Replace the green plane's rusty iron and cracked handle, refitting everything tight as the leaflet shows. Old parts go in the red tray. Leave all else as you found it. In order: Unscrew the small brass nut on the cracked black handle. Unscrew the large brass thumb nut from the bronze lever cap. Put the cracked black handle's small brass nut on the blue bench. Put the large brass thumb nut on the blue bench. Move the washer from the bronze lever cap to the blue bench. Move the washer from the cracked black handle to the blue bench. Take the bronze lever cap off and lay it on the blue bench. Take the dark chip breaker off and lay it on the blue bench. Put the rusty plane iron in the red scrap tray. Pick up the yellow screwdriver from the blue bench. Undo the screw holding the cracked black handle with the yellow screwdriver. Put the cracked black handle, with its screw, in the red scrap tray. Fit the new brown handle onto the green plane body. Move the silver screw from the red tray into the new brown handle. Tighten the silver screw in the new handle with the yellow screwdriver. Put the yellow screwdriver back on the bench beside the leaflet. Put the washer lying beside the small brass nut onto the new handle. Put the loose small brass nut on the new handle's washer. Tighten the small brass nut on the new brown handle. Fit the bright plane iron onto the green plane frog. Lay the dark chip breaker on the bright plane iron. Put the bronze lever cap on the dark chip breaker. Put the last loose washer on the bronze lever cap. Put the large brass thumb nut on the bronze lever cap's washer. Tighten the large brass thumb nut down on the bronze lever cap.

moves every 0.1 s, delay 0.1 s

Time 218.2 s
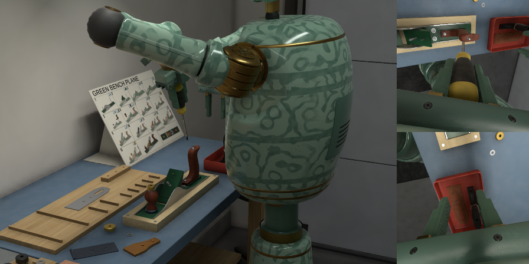C517 R516636720500600500411500546041e571569771 L487613673519592533558462572029e459543587

R486488475485499507500 L498530519518487482500
R479482465479498510500 L499522513512491488500
R473477458474498513500 L502513506506495495500
R469473455470498515500 L504507502
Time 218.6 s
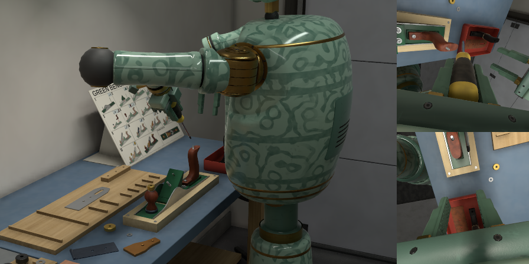C517 R507630710489597477411500545041e573571771 L484623680533576556534435568029e454564577

R469473457471499515500
R473475462474499514500
R482481470481499510500
R490488479487499507500
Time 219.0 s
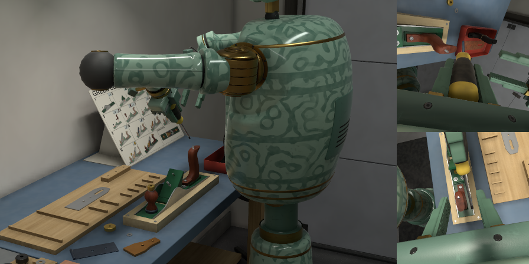C517 R493620696472577443411500545041e572578771 L484624681532575558534434567029e454566576

R498494486493499504500
hold
hold
hold
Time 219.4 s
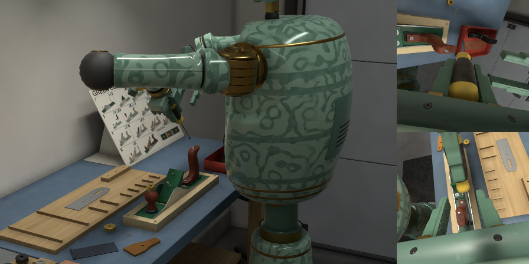C517 R490617693468571437411500545041e572580771 L484624681532575557534434567029e454566576

hold
hold
hold
R507501494
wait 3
R503506489
R500513484
R498520478
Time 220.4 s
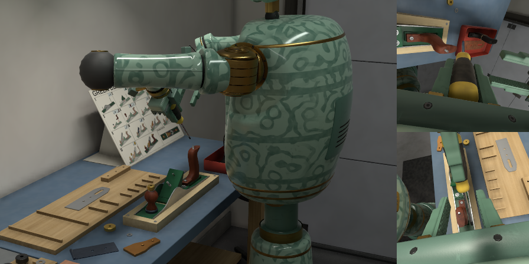C517 R490618692468571437411500545041e571581770 L484624681532575557534434567029e454566577

R496522476
R496521477
R498517482
R501510488
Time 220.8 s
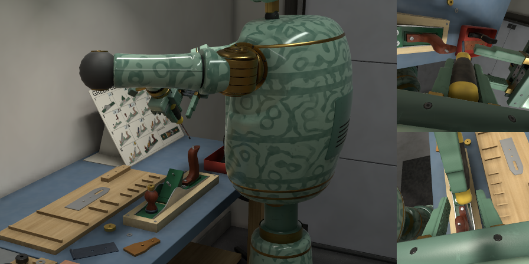C517 R487626685469571437410500544041e563586768 L484624681532575557534434567029e454566577

hold
R505501496501500500500
R505501496501500500460
R505501496
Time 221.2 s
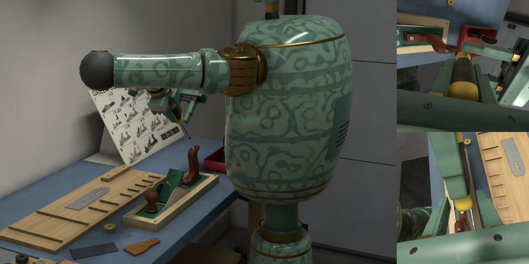C517 R486629683468571437411500545041e562588767 L484624681532575557534434567029e454566577

hold
hold
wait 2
L506502498499499500519
hold
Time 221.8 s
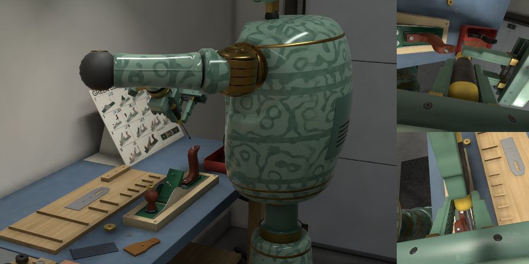C517 R486629683468571437411500545026e562588767 L484624681532575557534434567029e454566577

hold
L506502499
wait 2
L505498496
L503492491499500500500
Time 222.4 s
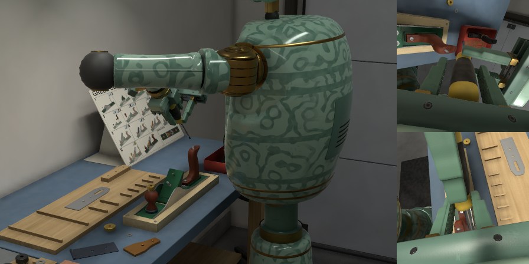C517 R485629683468571437411500545026e562588767 L484624681532575558534434567048e454566576

L500483484499501501500
L497476477
R505501497501502497500 L496474472498500500500
R504502502502506492500 L497477471496498499500
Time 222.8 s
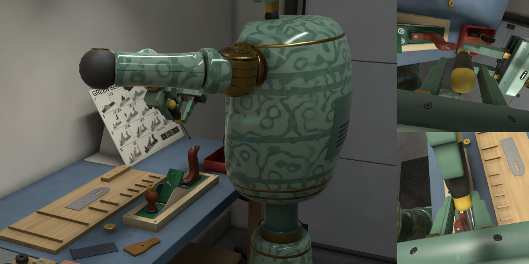C517 R485629683468571437411500545026e562588767 L481617676532575558534434567048e456563569

R502502509504513485500 L495490469488491497516
R500503516506522476500 L493510465477480494500
R500504522508530471500 L490525461470470493500
R500504526510535469500 L488532458467464494500
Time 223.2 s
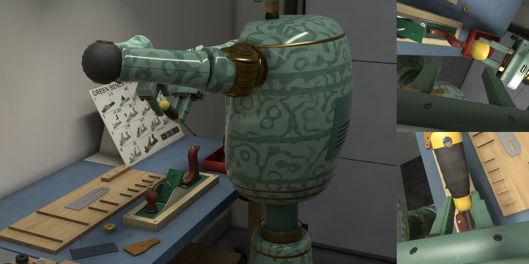C517 R484629689472579446423516562026e559582767 L474612664527582550519444581064e460557560

R499504528511539471500 L487532458468462497500
R499504527511541474500e467472483 L488530459470462500500e494481533
R498507528509544477500 L491525465475468503500
R497511529507546480500 L495518474482477504500
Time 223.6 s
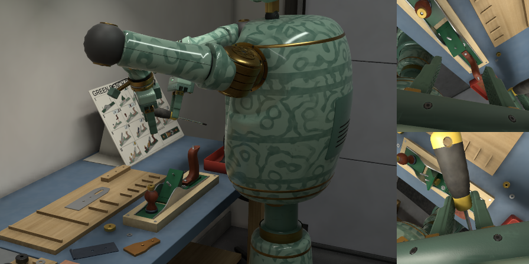C517 R481631702484594470480527594026e551568764 L466624648512597522467483593064e461548562

R496515530506548483500 L500512483489486503500
R496516529506549485500
R496517527505549487500
R497519525506548489500
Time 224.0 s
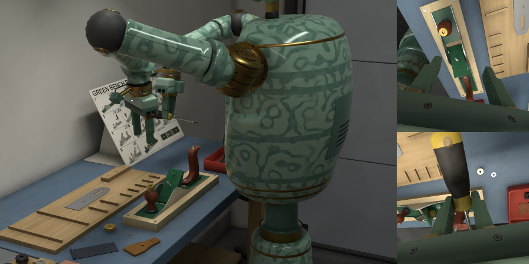C517 R475637719494599486554515583026e547561761 L462629642504600508445496584064e462543566

R499523521506547491500
R502530516505546492500
R506541510503545493500
R510552503501543495500
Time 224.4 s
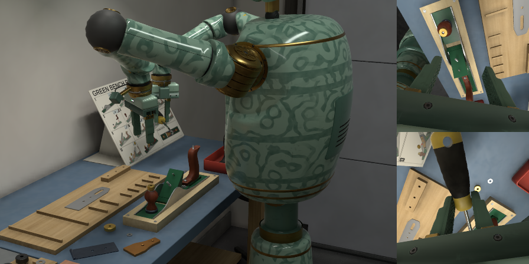C517 R469645735500600497597501522026e542559757 L462629642504600508445495584064e462543566

R513557495499536496500
R516556487498525496500
R518552478498512497500
R519548470497501497500e474549469
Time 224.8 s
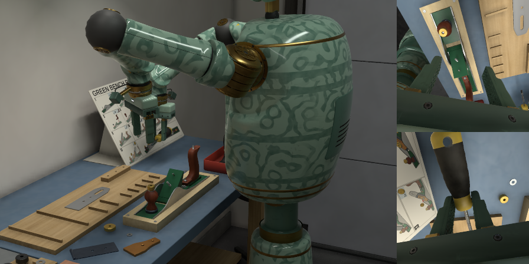C517 R467666744502600498592497462026e536569754 L462629642504600508445495584064e462543566

R520541465e476547469
R520530463
R523522463
R523517461
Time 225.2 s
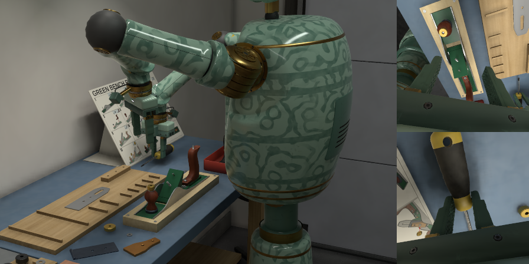C517 R466681745501600499589498454026e532579750 L462629642504600508445495584064e462543566

R524513460495490496500
R523508460
hold
L508502497
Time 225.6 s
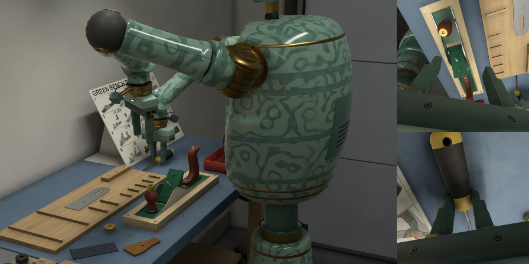C517 R466685746501600499588499453026e532582749 L462629642504600508445495584064e462543566

hold
hold
R524506459
hold
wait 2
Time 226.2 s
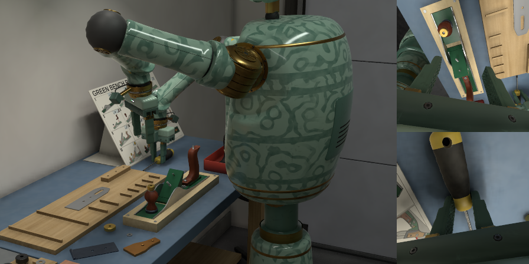C517 R466685746501600499588499453026e532582749 L462629641504600508445495584064e462543566

R523504459495490496500
hold
R523504459
hold
R523503459
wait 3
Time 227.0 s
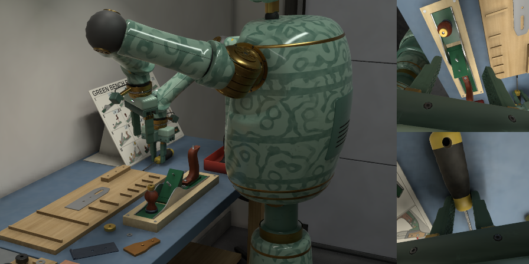C517 R466685746500600499588499453026e532582750 L462629642504600508445496584064e462543566

R523503458496490496510
R523503459496490496507
hold
R524499460
